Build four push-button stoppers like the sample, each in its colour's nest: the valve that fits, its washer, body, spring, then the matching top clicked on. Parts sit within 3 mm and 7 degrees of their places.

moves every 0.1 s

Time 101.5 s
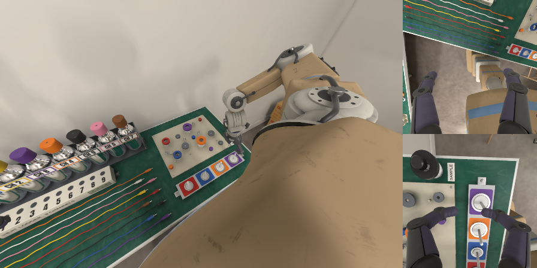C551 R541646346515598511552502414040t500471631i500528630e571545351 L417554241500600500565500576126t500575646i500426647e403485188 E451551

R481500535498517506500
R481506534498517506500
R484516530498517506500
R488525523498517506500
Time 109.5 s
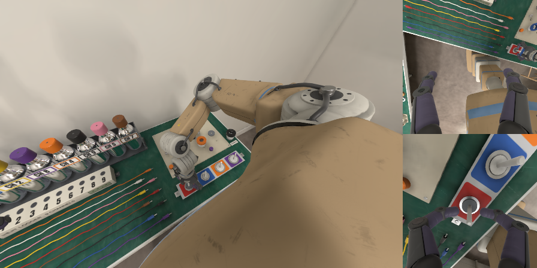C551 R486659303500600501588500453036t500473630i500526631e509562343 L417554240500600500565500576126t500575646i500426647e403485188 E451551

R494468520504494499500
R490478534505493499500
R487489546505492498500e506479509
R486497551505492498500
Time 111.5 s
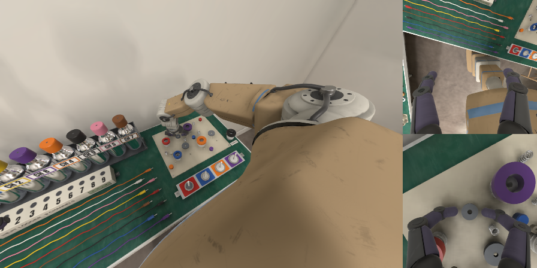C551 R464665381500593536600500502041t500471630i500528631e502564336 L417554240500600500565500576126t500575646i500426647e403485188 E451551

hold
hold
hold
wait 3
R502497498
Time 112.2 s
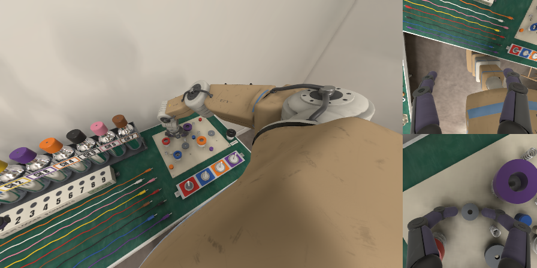C551 R464666381499593536600500502041t500471630i500528631e502564337 L417554240500600500565500576126t500575646i500426647e403485188 E451551

hold
hold
hold
R501500498t500515500i500488500
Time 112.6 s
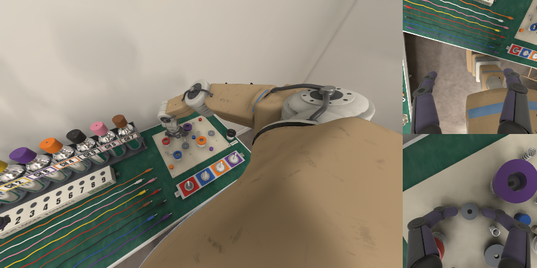C551 R464665381499593536600500502040t500471630i500528631e503564337 L417554240500600500565500576126t500575646i500426647e403485188 E451551

hold
R502500498t500512499i500487499
Rt500496498i500498498
R502500499t500498497i500495496
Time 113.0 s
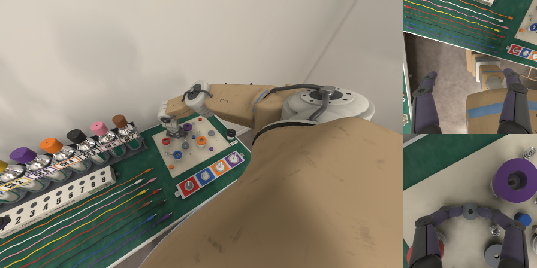C551 R464666381499593536600500502026t500478631i500522631e502564337 L417554240500600500565500576126t500575646i500426647e403485188 E451551

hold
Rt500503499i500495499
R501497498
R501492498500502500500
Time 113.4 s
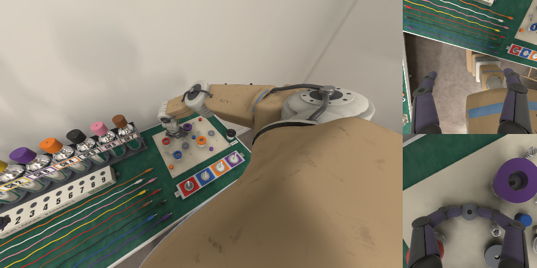C551 R464666380499593536600500502025t500478630i500520630e502565337 L417554240500600500565500576126t500575646i500426647e403485188 E451551

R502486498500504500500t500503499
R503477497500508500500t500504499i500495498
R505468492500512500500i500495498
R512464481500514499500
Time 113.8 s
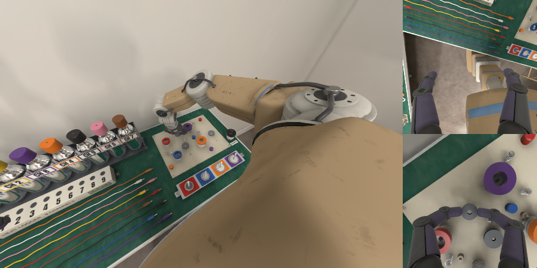C551 R465656378503593536599501488024t500479630i500519630e504558340 L417554240500600500565500576126t500575646i500426647e403485188 E451551

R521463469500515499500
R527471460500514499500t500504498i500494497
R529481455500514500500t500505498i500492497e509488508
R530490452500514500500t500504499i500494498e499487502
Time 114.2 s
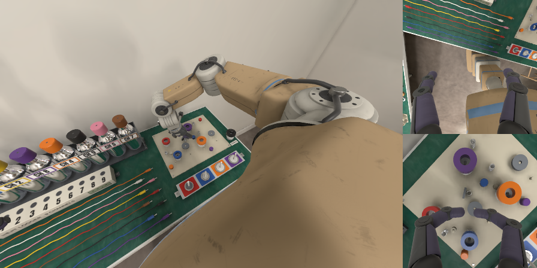C551 R476645361510593535595502469013t500484628i500513628e510550347 L417554240500600500565500576126t500575646i500426647e403485188 E451551

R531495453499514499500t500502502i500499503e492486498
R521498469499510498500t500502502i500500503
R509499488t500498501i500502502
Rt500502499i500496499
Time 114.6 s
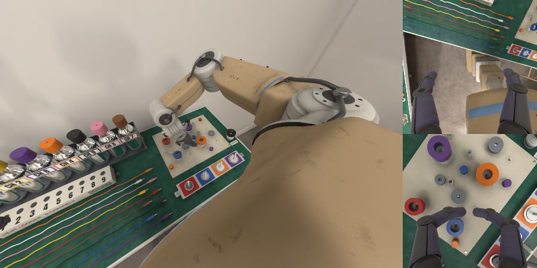C551 R482645351514593533591501458011t500485630i500513630e509547347 L417554240500600500565500576126t500575646i500426647e403485188 E451551

Rt500501500i500499500
R501499499500500500500t500503499i500497499
R497499506500499500500t500499500i500501500
R493500515499497500500t500492501i500509501
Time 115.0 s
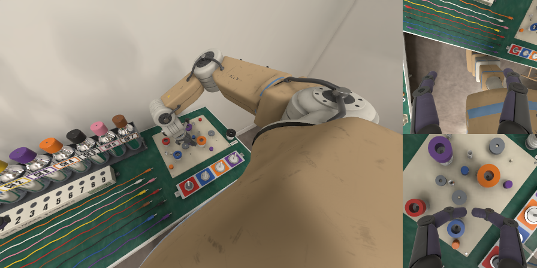C551 R482645353515593533591500459008t500486629i500511630e509547347 L417554240500600500565500576126t500575646i500426647e403485188 E451551

R491503520497492501500t500486502i500516501
R490508521495488501500t500487501i500515501
R490511522494485501500i500510500
R490512521494484501500t500497499
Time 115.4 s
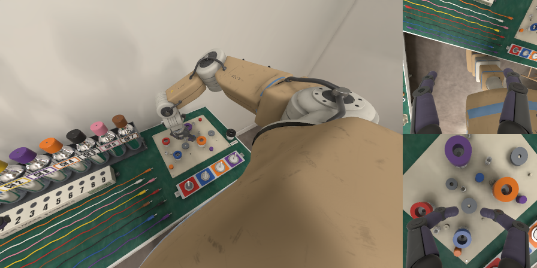C551 R477649362509596528597498476038t500472631i500527631e511547348 L417554240500600500565500576126t500575646i500426647e403485188 E451551

R490512521494484501500t500499500
R490512521494484501500
R491513520494485501500e499513496
R491514519494485501500e496516493
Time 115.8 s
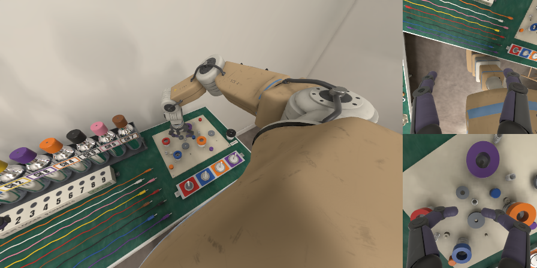C551 R472656371503598520600498499040t500471631i500528631e511551347 L417554240500600500565500576126t500575646i500426647e403485188 E451551

R492516518494485501500
R492518517494484501500
R494514512496488502500
R497510505498493502500
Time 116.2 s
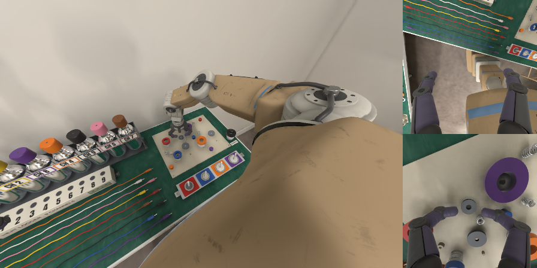C551 R469662377499599512599499517040t500471631i500528631e506559342 L417554240500600500565500576126t500575646i500426647e403485188 E451551

R500504501
hold
R501498499
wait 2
R501501498
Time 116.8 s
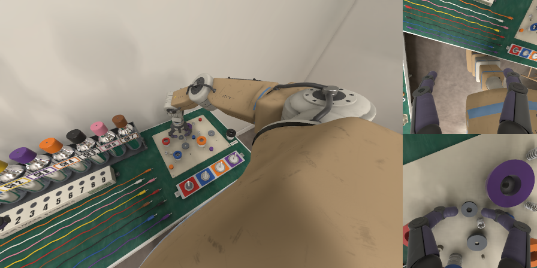C551 R469664378497599512598500519040t500471631i500528631e505561340 L417554240500600500565500576126t500575646i500426647e403485188 E451551

R501504498e493514490
R500503498e493513489
Re495507493
R501498498
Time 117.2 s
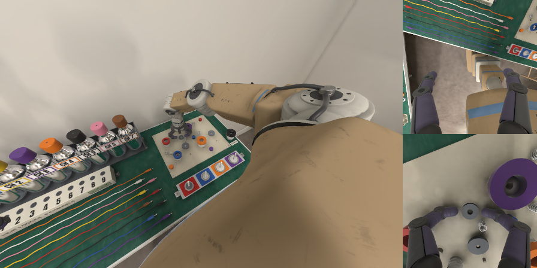C551 R469666378497599512598500519040t500471631i500528631e504564338 L417554240500600500565500576126t500575646i500426647e403485188 E451551

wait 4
R502497498
hold
hold
R502499498t500504499i500498500
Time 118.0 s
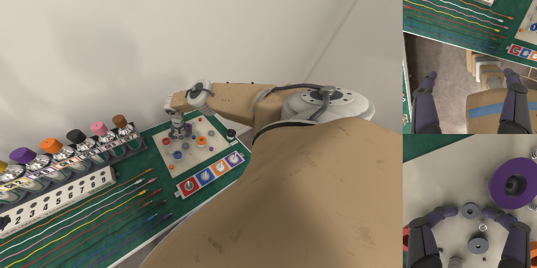C551 R469666378497599512598500519040t500471631i500528631e504564338 L417554240500600500565500576126t500575646i500426647e403485188 E451551

R502500497t500514499i500488500
R502499497
Rt500509500i500488500
Rt500496499i500498499
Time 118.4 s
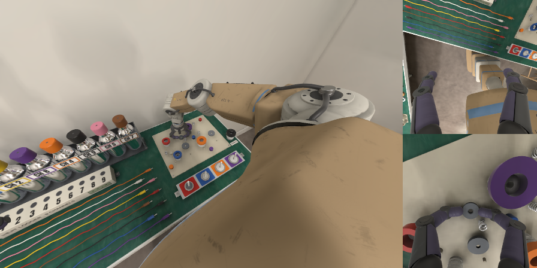C551 R469666378497599512598500519025t500480631i500522632e504564338 L417554240500600500565500576126t500575646i500426647e403485188 E451551

Rt500498497i500495496
hold
R502497498t500504498i500495498
R502492498t500504499
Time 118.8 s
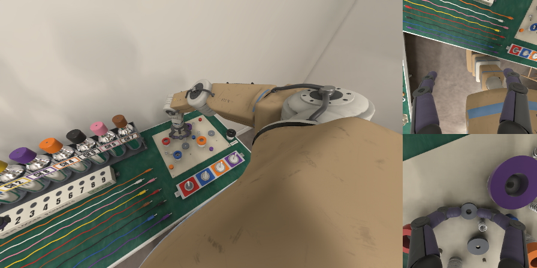C551 R469666378497599512598500519026t500477629i500520629e504564338 L417554240500600500565500576126t500575646i500426647e403485188 E451551

R502486498500501499500
R502476497500504499500t500504499i500495499
R503467494500505500500i500494498
R510460485500506500500t500505498i500493497
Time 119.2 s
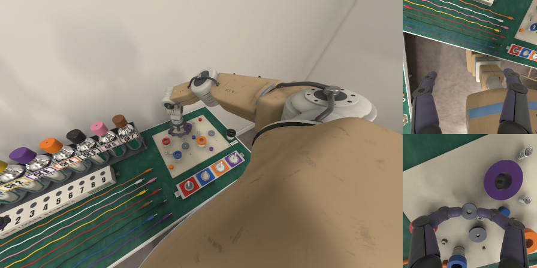C551 R469659377499599512599500516024t500478630i500519630e509556344 L417554240500600500565500576126t500575646i500426647e403485188 E451551

R516460474500506500500t500506498i500492497
R521470464500505500500
R526482456499505500500
R528492452499506499500
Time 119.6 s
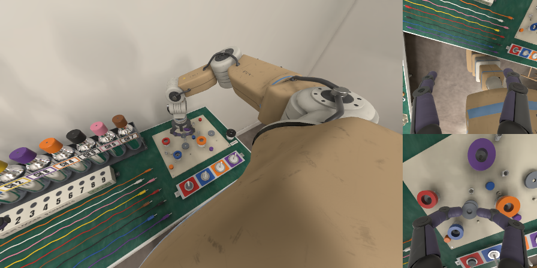C551 R477645364499599513600501507023t500479630i500519630e523547353 L417554240500600500565500576126t500575646i500426647e403485188 E451551

R528497451499506499500e514499504
R528500451499506499500
R529500451499506499500
R529500450499506499500
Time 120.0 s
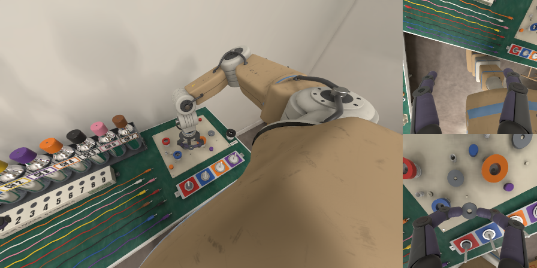C551 R489645344500599513600500498023t500479630i500519630e529547354 L417554240500600500565500576126t500575646i500426647e403485188 E451551

R528500450499505499500e494506498
R528500450499505499500e484502496
R526499454500506500500e478502494
R523500460500506500500e476505492
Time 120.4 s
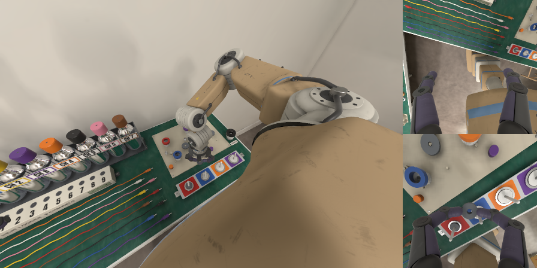C551 R500645323501599513600501490023t500479630i500519630e524549353 L417554240500600500565500576126t500575646i500426647e403485188 E451551

R518502469499505499500e476504490
R511505482499504499500e483502492
R505505491e492503495
R502503497e500503499
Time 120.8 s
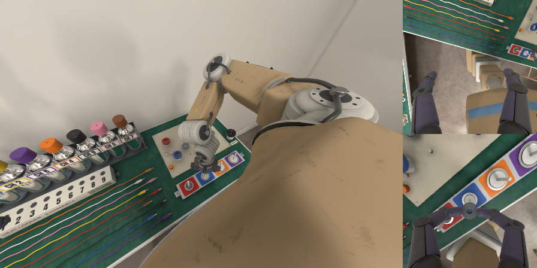C551 R505647315502599512599500485023t500479630i500519630e517551350 L417554241500600500565500576126t500575646i500426647e403485188 E451551

Re502501500
hold
R500499499
hold
